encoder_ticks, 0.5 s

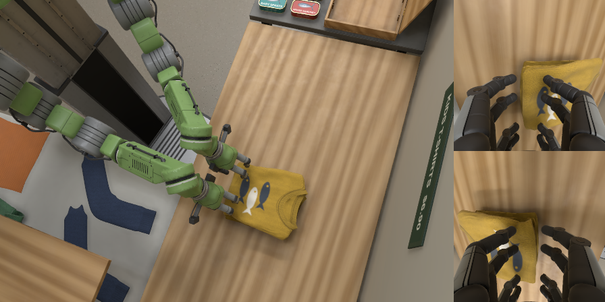R joints -7 -5 53 58 37 -110 -152, 585 -126 908, 27 7 -96, -93 -25 -28, 40, tips 18 -29 146, 18 28 146, -18 27 146, -18 -28 146. L joints -30 14 23 75 126 123 -1, 555 -15 909, 27 7 -96, 93 25 28, 43, tips 18 30 146, 18 -29 146, -18 -29 146, -18 29 146. Torso joints 766. Base. Camera 865 -171 2052, -30 15 -94, 81 56 -17
1966,1996,2651,2707,2474,797,318,40,18,-29,146,18,28,146,-18,27,146,-18,-28,146,1712,2202,2304,2903,3481,3447,2036,43,18,30,146,18,-29,146,-18,-29,146,-18,29,146,766,0,0,2048

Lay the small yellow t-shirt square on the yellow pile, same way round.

1967,2002,2609,2700,2446,856,287,42,18,-30,146,18,29,146,-18,29,146,-18,-30,146,1713,2208,2266,2889,3525,3378,2084,42,18,29,146,18,-29,146,-18,-29,146,-18,29,146,766,0,0,2048
